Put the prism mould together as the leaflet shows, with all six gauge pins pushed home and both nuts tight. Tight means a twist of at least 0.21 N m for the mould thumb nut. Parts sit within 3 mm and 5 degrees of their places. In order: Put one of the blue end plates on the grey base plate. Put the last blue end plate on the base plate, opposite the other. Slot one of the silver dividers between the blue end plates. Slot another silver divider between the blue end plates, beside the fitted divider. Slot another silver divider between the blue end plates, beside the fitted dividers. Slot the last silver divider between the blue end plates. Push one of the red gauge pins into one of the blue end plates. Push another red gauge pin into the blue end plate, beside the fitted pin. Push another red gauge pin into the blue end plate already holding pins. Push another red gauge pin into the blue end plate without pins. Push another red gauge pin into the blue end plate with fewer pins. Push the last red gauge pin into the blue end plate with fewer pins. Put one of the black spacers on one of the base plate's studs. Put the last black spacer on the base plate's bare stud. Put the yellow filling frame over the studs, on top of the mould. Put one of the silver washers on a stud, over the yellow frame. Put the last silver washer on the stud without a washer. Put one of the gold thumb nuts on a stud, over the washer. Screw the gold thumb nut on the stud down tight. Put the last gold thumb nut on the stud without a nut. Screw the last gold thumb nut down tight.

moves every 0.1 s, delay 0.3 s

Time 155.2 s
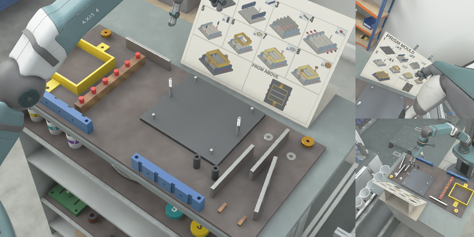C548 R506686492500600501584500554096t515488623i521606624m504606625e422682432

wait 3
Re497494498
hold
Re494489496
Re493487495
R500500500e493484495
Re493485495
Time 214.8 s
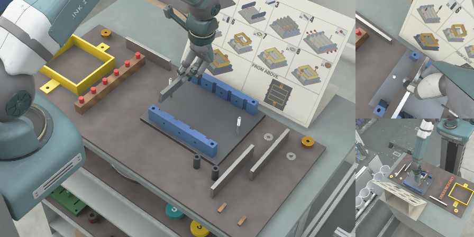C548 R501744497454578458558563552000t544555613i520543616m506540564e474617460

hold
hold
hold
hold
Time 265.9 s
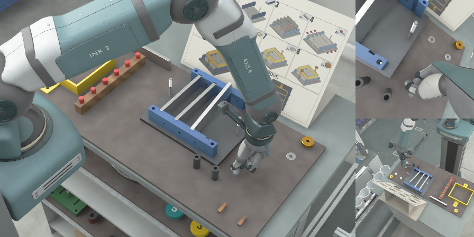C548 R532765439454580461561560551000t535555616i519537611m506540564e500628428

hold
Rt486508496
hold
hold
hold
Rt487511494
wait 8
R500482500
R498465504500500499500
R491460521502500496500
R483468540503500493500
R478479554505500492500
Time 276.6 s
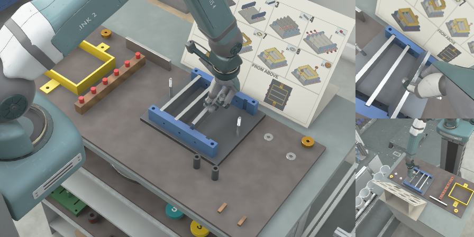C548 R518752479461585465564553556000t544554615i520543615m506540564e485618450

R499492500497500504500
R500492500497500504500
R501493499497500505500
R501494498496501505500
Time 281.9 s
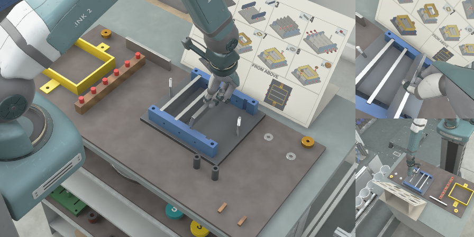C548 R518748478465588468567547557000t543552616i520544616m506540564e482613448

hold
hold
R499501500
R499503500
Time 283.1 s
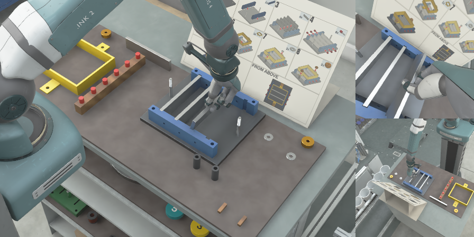C548 R519751478465589470569546556000t543552616i520544616m506540564e484615448

R497502502t482503502
R496503503500499501500t489502502
R496504503
R496505503
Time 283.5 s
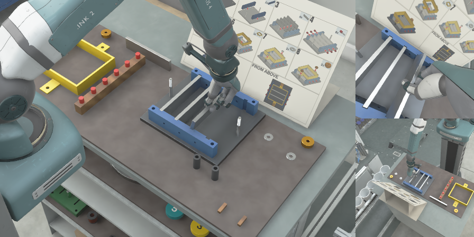C548 R519751478465589470569546556000t543552616i520543615m506540564e484615448

R497505502
R497505501
R498505501
R498505501
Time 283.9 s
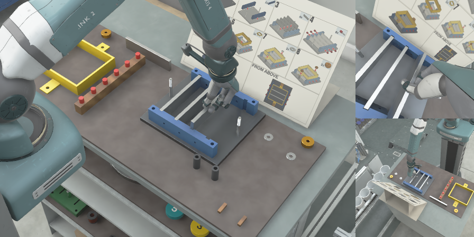C548 R518753479465589469568546557000t544551617i520543615m506540564e484616449

R498505501
R498504501
R498505501
R498505501
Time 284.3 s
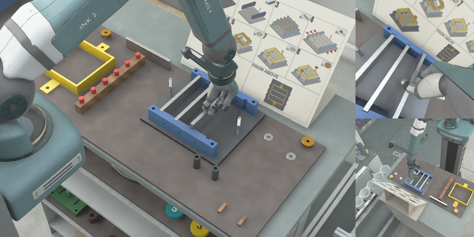C548 R518755479465589469568546557000t544552616i520543615m506540564e485618450

R499505501
R499505501
R498504501
R499502501
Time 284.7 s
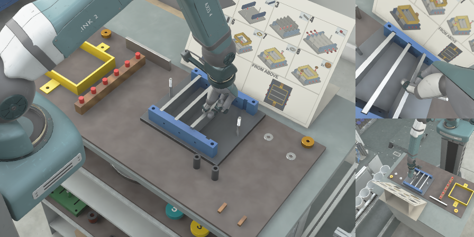C548 R518758479465589469568546557000t544552616i520543615m506540564e485620450

hold
hold
Rt507483504i500501500
Rt503480506
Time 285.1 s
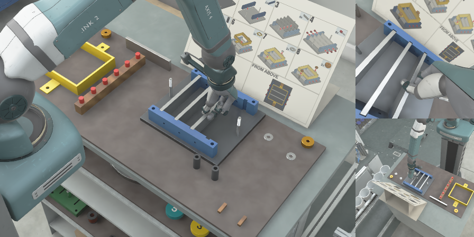C548 R518759479465589469568546557000t544551617i520543615m506540564e486621451

Rt501479506i500501500
R498502500500500500500t506495500
Rt509507496
Rt509511494i500501501
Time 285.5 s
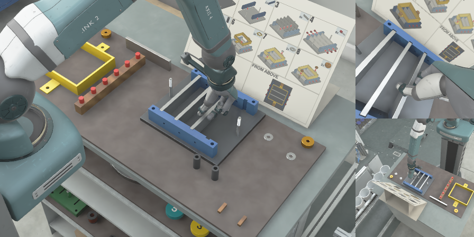C548 R518759479465589470568546557000t547535622i520542614m506540564e486622451

Rt507510494
hold
hold
hold
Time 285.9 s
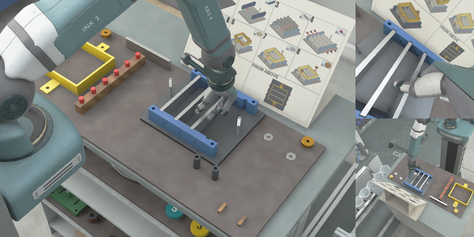C548 R518760479465589470568546557000t557540618i520542614m506540564e486622451

R497484499
R494467503499497500500
R484463522498484500500
R475470543496472501500t495504501
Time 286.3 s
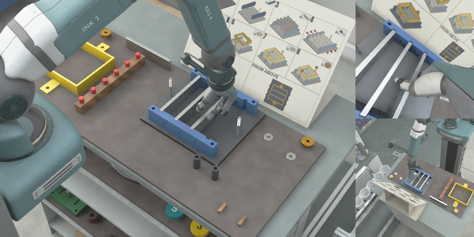C548 R518759479465589470568546557000t560543615i520543615m506540564e486622451

R470481557495465501500t491506501
R467489561495462501500t490507501
R465495561495461501500t493505500
R464499561495461501500t496504499
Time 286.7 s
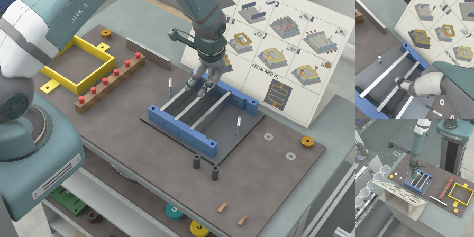C548 R511745491475587458550549572000t557545616i520543615m506540564e478613454

R464504562496462500500t498502499
R465507561496463500500
R466510557497465500500t499501500
R468512553497468500500
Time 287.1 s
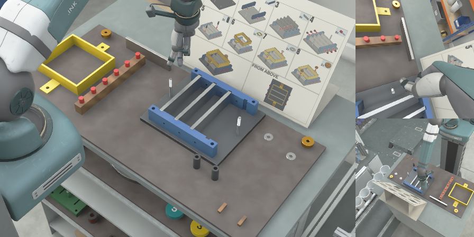C548 R498743516503583445503555583000t548552616i520543615m506540564e467619467

R473515546497473501500
R478516538498478501500
R484514528499484500500
R488510520500489500500
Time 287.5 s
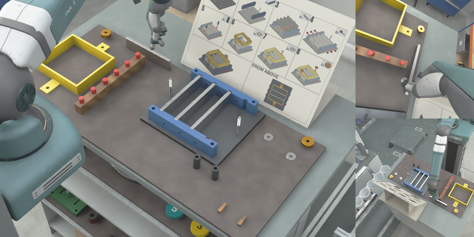C548 R485748540529581449463559572000t547553616i520543615m506540564e457635480

R494505511500494500500
hold
hold
R501500499500500500500
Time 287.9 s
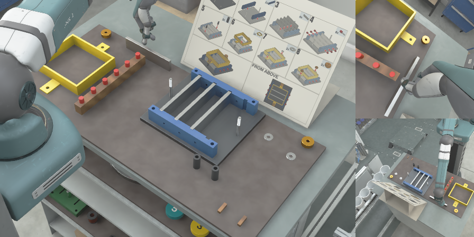C548 R479753552539580454448560561000t547553616i520543615m506540564e451653485

hold
hold
hold
hold
hold
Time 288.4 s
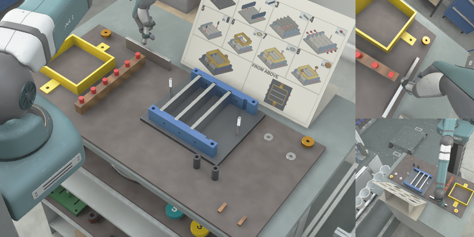C548 R479753552540580455448560560000t547553616i520543615m506540564e451655485

R501500499
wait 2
R500500500
hold
Rt502488504i500495496
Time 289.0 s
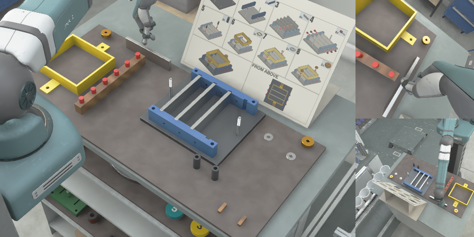C548 R479753552539580455448560560000t547553616i520543615m506540564e451655485

Rt504482504i500495497
Rt504483503
Rt504484500
Rt505484499
Rt505485499
Rt505490499
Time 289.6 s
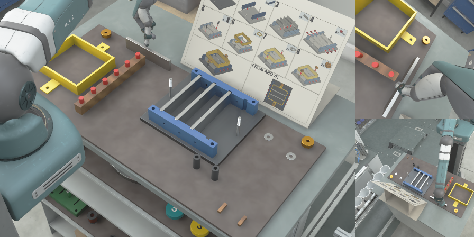C548 R479753552539580454448560560000t550536620i520539612m506540564e451655485

Rt505495498
Rt505498498
Rt505500498
Rt505500498
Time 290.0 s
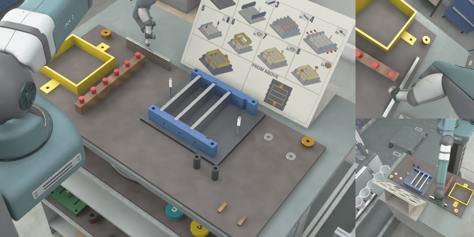C548 R479753552539580454448560560005t557520618i520538612m506540564e451655485

Rt505501498
Rt505501497
Rt494501503
Rt489516504
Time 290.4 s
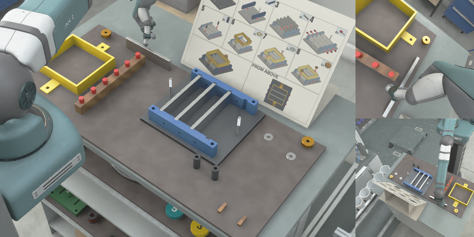C548 R479753552539580454448560560006t563519615i520538612m506540564e451655485

Rt488525501
Rt493527498
Rt496518497
hold
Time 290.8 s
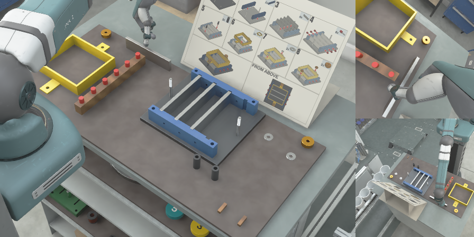C548 R479753552539580454448560560000t557528618i520538612m506540564e451655485

hold
hold
hold
hold
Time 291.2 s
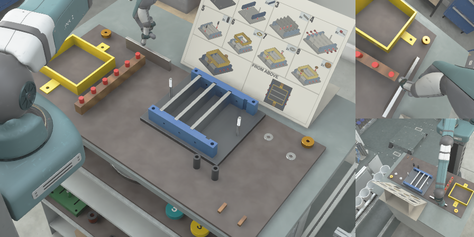C548 R479753552539580454448560560000t552550615i520538612m506540564e451655485

R500503500
R500506500
R500508500
R500508500
R500508500
R500508500
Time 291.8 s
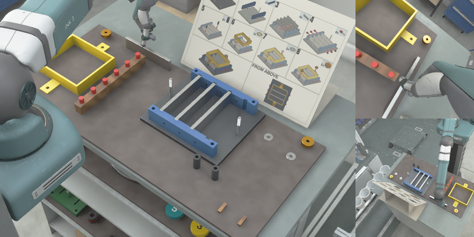C548 R479755552539580454448560560000t552551615i520538612m506540564e451656485

R500508500
R501507500
R501507500
R501508500
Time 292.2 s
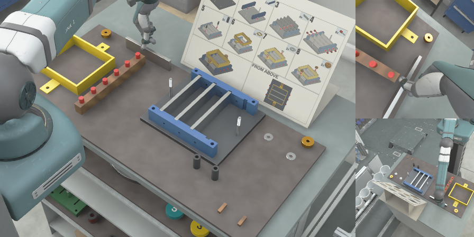C548 R479758552539580454448560560000t552551615i520538612m506540564e451660485

R500508501t500496501
R500508500t501492502
R500507500t500496500
R500508500t500502499
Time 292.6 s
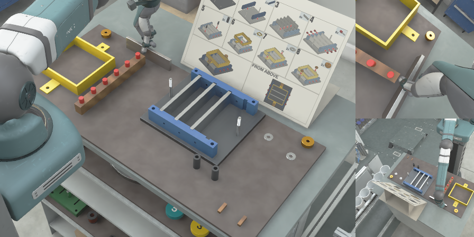C548 R479762552539580454448560560000t552550615i520538612m506540564e451663485

R500505500t499507498
Rt499509497
Rt499506498i500499499
Rt499502499
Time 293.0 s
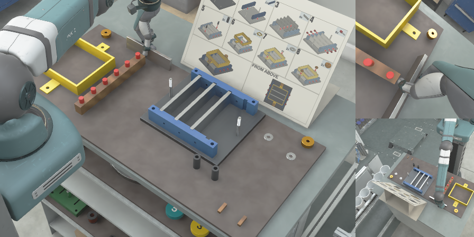C548 R479765552539580454448560560000t552547615i520538612m506540564e451668485

Rt488505501
Rt483506501i500499499
Rt485506500i500498499
Rt488506499i500496497
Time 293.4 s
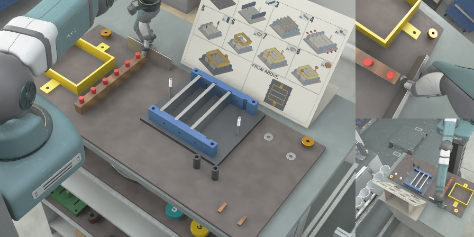C548 R479765552539580455448560560000t551553613i520538612m506540564e451668485

Rt491505499i500494496
R500500500500500500500t492505499
Rt492505500
hold
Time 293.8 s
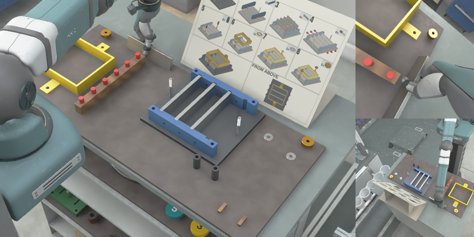C548 R479765552540580455447560560000t546554614i520540613m506540564e451668485

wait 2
R500492500
R500484500
R501474501
R500468500
R500468500
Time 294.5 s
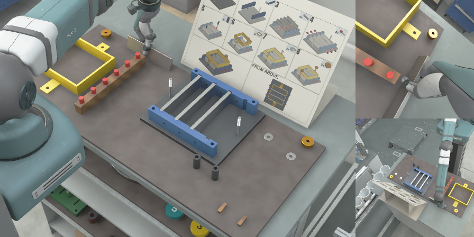C548 R479764552540580454447560560000t547554614i520540613m506540564e451667485

R499474500
R500485499
R500493499
hold
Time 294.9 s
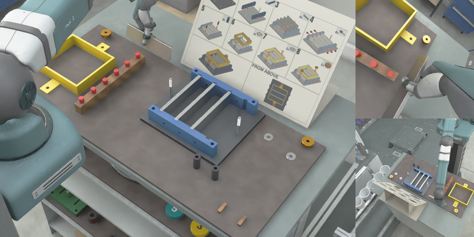C548 R480754552540580455447560560000t547555614i520540613m506540564e451655485

hold
R508493488500506500500
R518486475500513500500
R526480464500519500500
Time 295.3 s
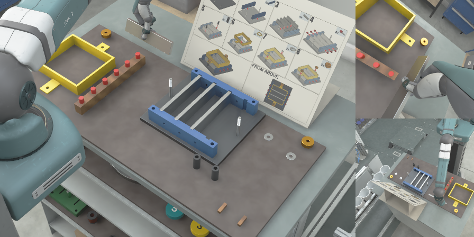C548 R480749552540580455447560560000t547555614i520540613m506540564e451651485

R530480459499522501500
R531482457499524501500
R532486456499525500500
R533489454499525500500
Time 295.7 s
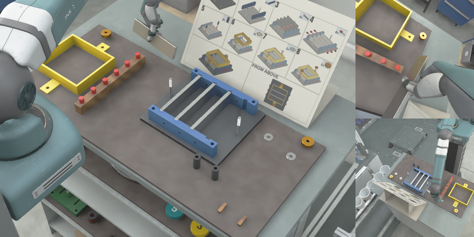C548 R484746545534580450455560566000t547555614i520540614m506540564e456639482

R534490454499525500500
R534492454499526500500
R533493454499527500500
R533495453499527500500
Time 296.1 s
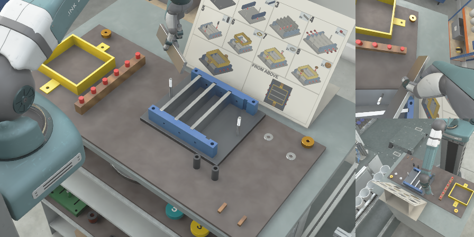C548 R498739523511580441485560578000t547555614i520540614m506540564e465626473

R533496453499528500500
R534499453500528500500
R534501453500528500500
R532506453499527500500
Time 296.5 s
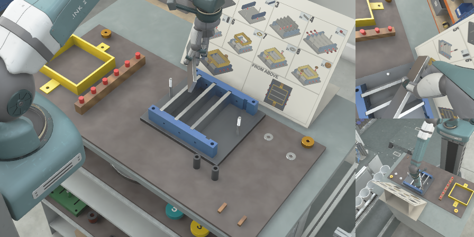C548 R511737503487579441516561578000t547555614i520540614m506540564e474618462

R530510456499525500500
R523517466500520500500
R516522478500513500500
R507523490500506500500
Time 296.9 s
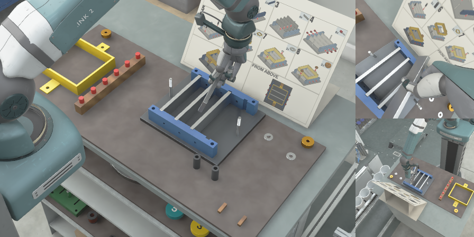C548 R524738483464579451546561564000t547555614i520540614m506540564e483616450

R502519497
R500510500
hold
R500499500
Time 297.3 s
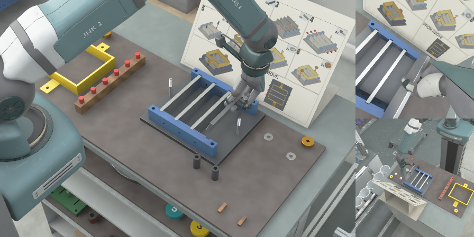C548 R531747473454579459559562552000t547555614i520540614m506540564e490622445

hold
hold
R500500501
R500502501
R500503500
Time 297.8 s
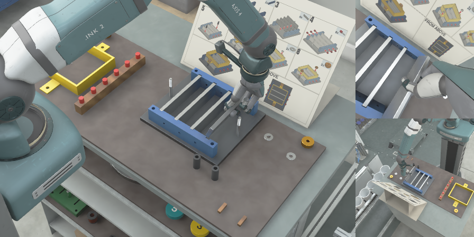C548 R531750473454579459559561553000t547555614i520540614m506540564e491624446

R501503500
R502503499
R502502498500501500500
R500502499
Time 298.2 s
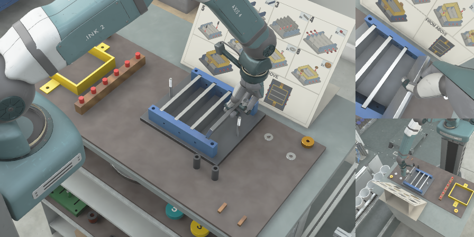C548 R531751473454579459559561553000t547555614i520540614m506540564e491625446

R498502501
R497502502500499500500
R497503502
R497503502500499500500
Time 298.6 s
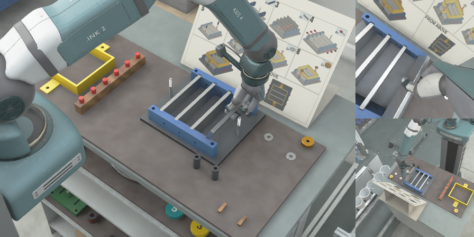C548 R532753473454579460559561552000t547555614i520540613m506540564e492627446

hold
hold
hold
R497503501t489503501i500497497
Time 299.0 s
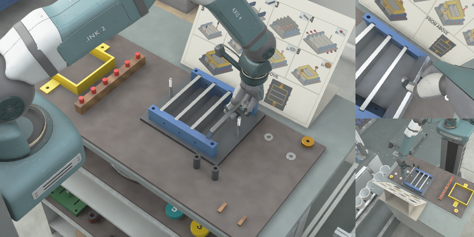C548 R531753473454579459559561553000t547554614i520539613m506540564e492627446

R495504502t489502502
R495505503500499501500t489501502
R494506503i500497498
R495507502
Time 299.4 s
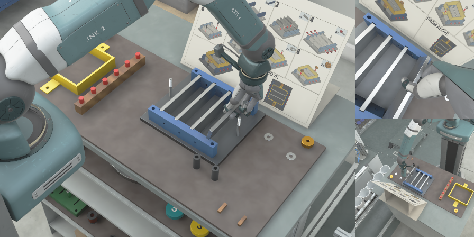C548 R531753473455580460559561553000t547554614i520539612m506540564e492627446

R496506502t490502502i500498499
R499504501t491506499
R500506499500500500500t494506498
R501507499t494506498
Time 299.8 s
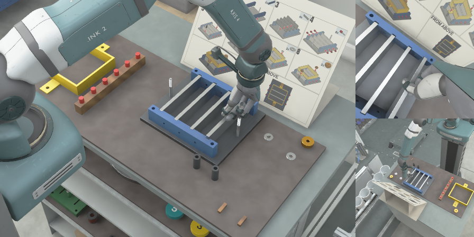C548 R529756474455579459558561554000t540554615i520537612m506540564e491628447

R501505499
R501500500t494504499
Rt493504499
Rt493503499
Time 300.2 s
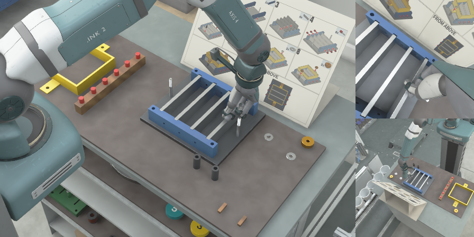C548 R529757475455579459558561554000t538555615i520536611m506540564e492629448

Rt493502500
Rt492502500
Rt495496503
Rt502487506
Rt501483507
Rt502481507
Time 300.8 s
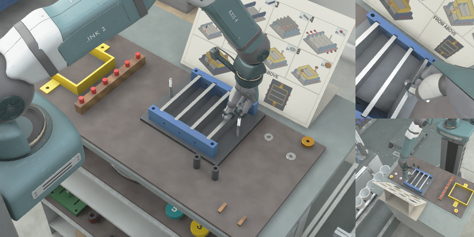C548 R529757475455579459558561554000t536555615i520536611m506540564e492629448

Rt504485504
Rt507497499
Rt509509495
Rt509512494
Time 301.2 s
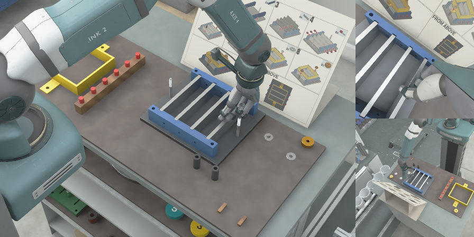C548 R529757475455579459558561554000t539537623i520536611m506540564e492629448

Rt508510494
Rt508506495
Rt508503496
hold
